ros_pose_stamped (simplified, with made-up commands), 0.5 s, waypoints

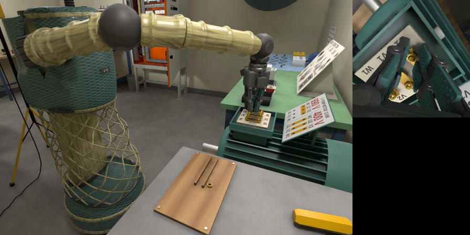R 905 70 89, 1 -1 -100, 85 52 0, 17. Base. Camera 978 -737 420, -41 79 -44, 89 45 -3
pose: {position: {x: 0.9047, y: 0.0701, z: 0.0888}, orientation: {x: 0.488, y: 0.873, z: -0.001, w: 0.004}}
gripper: {position: 0.0170}
base: {forward: 0.0000, left: 0.0000, turn_left: 0.000}

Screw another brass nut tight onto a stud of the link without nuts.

pose: {position: {x: 0.9048, y: 0.0695, z: 0.0886}, orientation: {x: 0.008, y: 1.000, z: -0.002, w: 0.003}}
